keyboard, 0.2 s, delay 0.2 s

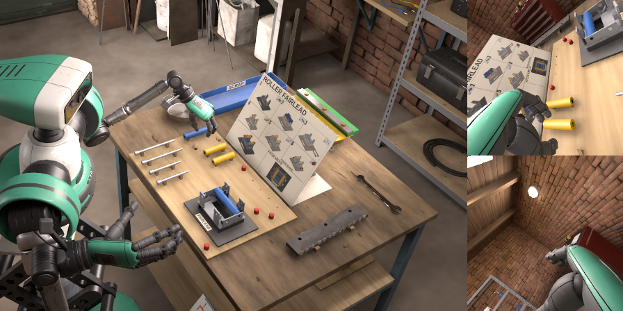R -89 843 757, 61 -12 78, 77 -11 -62, 96, tips 15 -12 123, 21 106 124, 4 106 125, -13 107 122, -28 104 102. L -7 1294 1601, 10 99 12, -90 4 43, 35, tips 14 -22 124, 24 -71 126, 6 -72 125, -10 -40 66, -21 -39 59. Base. Camera 1417, 5 66 75, 100 -8 0

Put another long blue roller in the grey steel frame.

L> a6 f2 w24 k3 e6 l4 x1
